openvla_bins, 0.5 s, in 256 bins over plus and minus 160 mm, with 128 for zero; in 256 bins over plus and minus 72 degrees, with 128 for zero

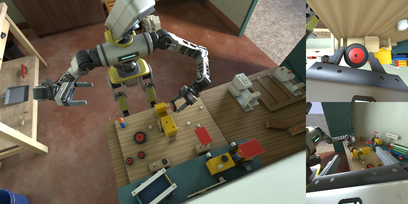R -307 -40 766, 100 -1 3, 3 71 -70, 110. L 129 24 963, -71 65 27, 32 64 -70, 71. Base. Camera 918, -5 -54 -84

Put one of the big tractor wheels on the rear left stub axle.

128 128 128 128 128 128 255 128 131 127 127 127 129 139 128 128 128
